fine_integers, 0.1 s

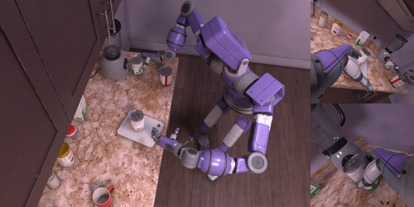R 332 -529 60, 93 3 -37, 4 -100 0, 73, tips 15 3 124, 21 90 125, 4 91 125, -12 91 122. L 495 -2 147, -53 -75 -39, -82 57 0, 96, tips 15 13 123, 21 -106 124, 4 -106 126, -13 -107 122. Camera 963 569 1377, -34 -48 -81, -82 58 0
33185,-52902,6049,-25878,-505,-17459,7306,1516,251,12423,2088,9001,12546,413,9114,12523,-1234,9107,12158,49524,-165,14677,9357,-17966,6173,9600,1501,1263,12286,2101,-10557,12413,388,-10632,12558,-1274,-10723,12179

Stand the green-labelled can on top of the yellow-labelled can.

33117,-52970,6062,-25890,-501,-17459,5567,1515,993,12422,2087,8477,12545,415,8832,12527,-1233,8387,12158,49522,-183,14671,9353,-17965,6169,9600,1505,1262,12293,2093,-10584,12468,392,-10629,12563,-1269,-10720,12182
